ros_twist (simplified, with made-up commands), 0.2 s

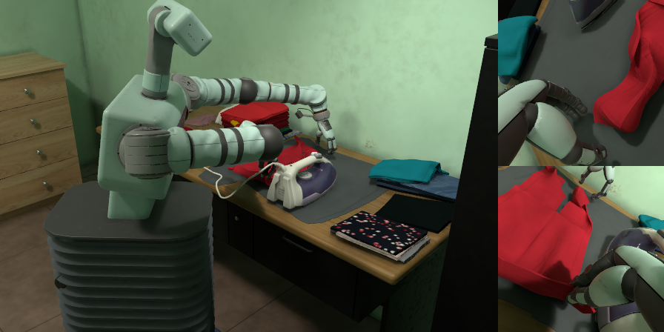R 352 285 53, -16 14 -98, 86 50 -7, 0, tips 12 36 105, 19 44 106, 4 40 105. L 580 545 38, -9 28 -95, -62 74 28, 44, tips 13 -11 105, 18 -68 106, 3 -67 105. Camera 331 -1213 788, -2 91 -42, 100 2 -1

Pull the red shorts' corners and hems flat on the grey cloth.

right_twist: {linear: {x: 0.000, y: 0.000, z: 0.000}, angular: {x: 0.00, y: 0.00, z: 0.00}}
right_gripper: {position: 0.000}
right_thumb: {thumb_x: 0.000, thumb_y: 0.000, thumb_z: 0.000}
right_index: {index_x: 0.000, index_y: 0.000, index_z: 0.000}
right_middle: {middle_x: 0.000, middle_y: 0.000, middle_z: 0.000}
left_twist: {linear: {x: -0.001, y: -0.028, z: 0.019}, angular: {x: 0.13, y: 0.34, z: 0.26}}
left_gripper: {position: 0.038}
left_thumb: {thumb_x: 0.000, thumb_y: -0.014, thumb_z: 0.000}
left_index: {index_x: 0.000, index_y: 0.012, index_z: 0.004}
left_middle: {middle_x: 0.000, middle_y: 0.006, middle_z: 0.000}
